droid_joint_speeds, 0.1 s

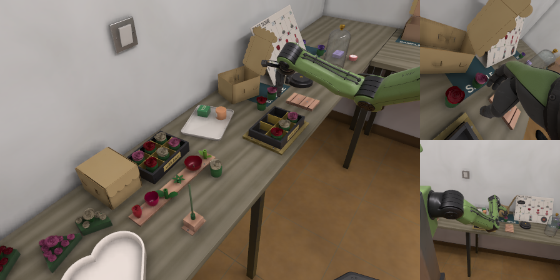R joints 28 40 78 -94 67, 525 -548 89, 3 -3 -100, 15 -99 3, 49, tips 15 15 125, 23 79 125, 6 79 125, -10 40 66. Torso joints 687. Base. Camera 384 555 723, 29 -72 -63, -94 -35 -4

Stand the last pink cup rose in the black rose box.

[0.45, 0.08, -0.91, 0.47, 0.06, 0.49, 0.000, 0.000, 0.000, 0.000, 0.000, 0.000, 0.000, 0.000, 0.000, 0.000, 0.000, 0.000, 0.000, 0.000, 0.000, 0.00]
